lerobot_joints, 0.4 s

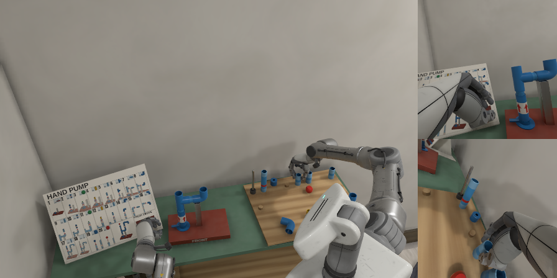R joints 49 75 -68 68 109 -32 -24, 676 -609 64, 0 1 -100, 96 27 0, 22, tips 15 30 134, 26 67 136, 7 68 136, -11 43 71. L joints 31 29 -33 92 26 -27 45, 767 102 139, 37 -58 -72, -86 9 -51, 12, tips 16 -37 134, 26 -64 135, 6 -65 135, -11 -44 71. Torso joints 721. Base. Camera -209 504 1300, 67 -46 -58, -60 -80 -6
{"right_j1.pos": 49.1, "right_j2.pos": 74.5, "right_j3.pos": -68.3, "right_j4.pos": 67.8, "right_j5.pos": 109.2, "right_j6.pos": -32.4, "right_j7.pos": -24.0, "right_grip.pos": 21, "right_thumb_x.pos": 15.1, "right_thumb_y.pos": 29.9, "right_thumb_z.pos": 134.3, "right_index_x.pos": 26.2, "right_index_y.pos": 66.8, "right_index_z.pos": 136.1, "right_middle_x.pos": 6.8, "right_middle_y.pos": 68.4, "right_middle_z.pos": 135.7, "right_ring_x.pos": -10.7, "right_ring_y.pos": 43.4, "right_ring_z.pos": 71.2, "left_j1.pos": 30.6, "left_j2.pos": 29.0, "left_j3.pos": -33.3, "left_j4.pos": 92.4, "left_j5.pos": 25.7, "left_j6.pos": -27.4, "left_j7.pos": 44.9, "left_grip.pos": 11, "left_thumb_x.pos": 16.3, "left_thumb_y.pos": -36.6, "left_thumb_z.pos": 134.1, "left_index_x.pos": 25.5, "left_index_y.pos": -64.4, "left_index_z.pos": 135.5, "left_middle_x.pos": 6.4, "left_middle_y.pos": -65.0, "left_middle_z.pos": 135.2, "left_ring_x.pos": -10.7, "left_ring_y.pos": -43.7, "left_ring_z.pos": 71.0, "t1.pos": 720.6, "forward.pos": 0.0, "left.pos": 0.0, "turn_left.pos": 0.0}

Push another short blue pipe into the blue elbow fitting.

{"right_j1.pos": 49.1, "right_j2.pos": 74.5, "right_j3.pos": -68.3, "right_j4.pos": 67.8, "right_j5.pos": 109.2, "right_j6.pos": -32.4, "right_j7.pos": -24.0, "right_grip.pos": 4, "right_thumb_x.pos": 17.0, "right_thumb_y.pos": 52.7, "right_thumb_z.pos": 126.8, "right_index_x.pos": 23.9, "right_index_y.pos": 56.4, "right_index_z.pos": 132.0, "right_middle_x.pos": 6.3, "right_middle_y.pos": 59.2, "right_middle_z.pos": 131.5, "right_ring_x.pos": -10.7, "right_ring_y.pos": 43.4, "right_ring_z.pos": 68.7, "left_j1.pos": 30.6, "left_j2.pos": 29.0, "left_j3.pos": -33.4, "left_j4.pos": 92.4, "left_j5.pos": 25.7, "left_j6.pos": -27.4, "left_j7.pos": 44.9, "left_grip.pos": 12, "left_thumb_x.pos": 16.1, "left_thumb_y.pos": -36.4, "left_thumb_z.pos": 134.1, "left_index_x.pos": 25.5, "left_index_y.pos": -64.5, "left_index_z.pos": 135.5, "left_middle_x.pos": 6.4, "left_middle_y.pos": -65.1, "left_middle_z.pos": 135.3, "left_ring_x.pos": -10.7, "left_ring_y.pos": -43.6, "left_ring_z.pos": 70.3, "t1.pos": 720.5, "forward.pos": 0.0, "left.pos": 0.0, "turn_left.pos": 0.0}
